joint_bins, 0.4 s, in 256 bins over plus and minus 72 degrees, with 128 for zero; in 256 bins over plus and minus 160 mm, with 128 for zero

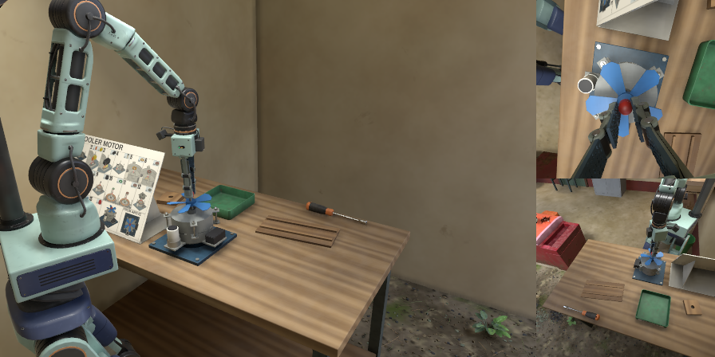R joints -17 11 -2 125 0 44 55, 388 98 187, 0 0 -100, 65 76 0, 21. Torso joints 393. Base. Camera -111 -1040 742, 52 76 -39, 82 -57 0

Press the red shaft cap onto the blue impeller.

128 130 128 129 128 125 128 18 128 128 128 128
